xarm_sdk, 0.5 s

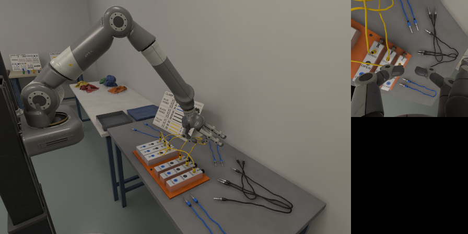R 668 -236 1080, 30 -16 -94, 42 -87 28, 24, tips 0 -24 158, 30 125 157, 0 23 160, -30 124 157. Base. Camera 21 -865 1619, 56 72 -41, 80 -60 3
arm.set_servo_cartesian([667.6, -236.2, 1080.2, 163.6, -11.0, 28.8])
arm.set_gripper_position(134)
arm.move_thumb(0.0, -24.5, 158.1)
arm.move_index(30.3, 125.0, 156.7)
arm.move_middle(0.0, 22.9, 160.0)
arm.move_ring(-30.3, 124.4, 156.9)
base.move(0.0, 0.0, 0.0)

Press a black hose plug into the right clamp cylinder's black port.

arm.set_servo_cartesian([666.0, -233.5, 1079.2, 173.2, 1.6, 62.7])
arm.move_thumb(0.0, -24.4, 158.2)
arm.move_index(30.3, 125.1, 156.9)
arm.move_middle(0.0, 22.6, 159.9)
